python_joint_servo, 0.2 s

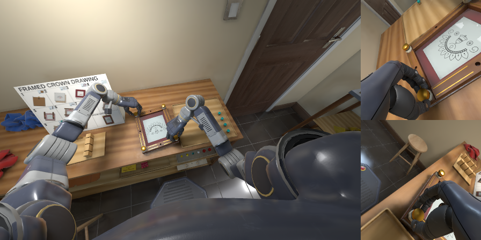R joints 20 21 -37 91 51 -104 -79, 379 -56 856, 0 0 -100, -32 95 0, 20, tips 15 29 125, 24 65 125, 7 64 125, -10 40 65, -21 39 60. L joints 28 62 -69 42 93 -73 -80, 593 159 855, 0 0 -100, -11 99 0, 17, tips 15 -30 124, 24 -62 126, 6 -62 125, -10 -41 57, -22 -41 52. Torso joints 620. Base. Head -13 57. Camera 101 -15 1467, 53 -12 -84, -22 -97 0
right.servo_j([0.349, 0.366, -0.639, 1.591, 0.893, -1.812, -1.382])
right.gripper.move(0.020)
right.move_thumb(0.015, 0.029, 0.125)
right.move_index(0.024, 0.065, 0.125)
right.move_middle(0.007, 0.064, 0.125)
right.move_ring(-0.010, 0.040, 0.065)
right.move_little(-0.021, 0.039, 0.060)
left.servo_j([0.483, 1.081, -1.199, 0.736, 1.615, -1.272, -1.401])
left.gripper.move(0.017)
left.move_thumb(0.015, -0.030, 0.124)
left.move_index(0.024, -0.062, 0.126)
left.move_middle(0.006, -0.062, 0.125)
left.move_ring(-0.010, -0.041, 0.057)
left.move_little(-0.022, -0.041, 0.052)
torso.move(0.620)
base.move(0.000, 0.000, 0.000)
head.move(-0.227, 1.000)

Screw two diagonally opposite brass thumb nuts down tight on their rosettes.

right.servo_j([0.349, 0.362, -0.638, 1.598, 0.889, -1.809, -1.373])
right.gripper.move(0.004)
right.move_thumb(0.015, 0.028, 0.125)
right.move_index(0.024, 0.060, 0.125)
right.move_middle(0.007, 0.065, 0.125)
right.move_ring(-0.010, 0.040, 0.066)
left.servo_j([0.490, 1.088, -1.219, 0.739, 1.636, -1.271, -1.409])
left.gripper.move(0.003)
left.move_thumb(0.015, -0.031, 0.124)
left.move_index(0.024, -0.061, 0.126)
left.move_middle(0.006, -0.061, 0.125)
left.move_ring(-0.010, -0.040, 0.057)
left.move_little(-0.021, -0.041, 0.052)
head.move(-0.225, 0.999)
